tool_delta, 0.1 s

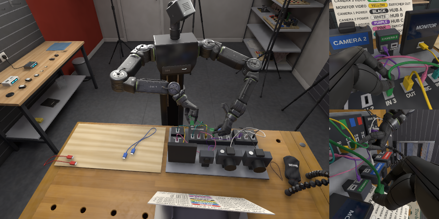R 123 706 665, 0 75 -67, 100 0 0, 8, tips 15 24 104, 13 50 105, 5 38 52, -8 36 47, -18 35 43. L 264 829 682, -64 77 5, 9 0 100, 0, tips 15 -31 105, 21 -38 104, 5 -37 54, -8 -34 48, -18 -34 43. Base. Camera 925, -2 68 74, 100 4 0

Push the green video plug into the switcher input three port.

R500500500500500500492t501519493i503481492m500500500r500499500l500500500 L499500501500500500500t499486496i495509496m500500499r500499499l500499499 B500500500
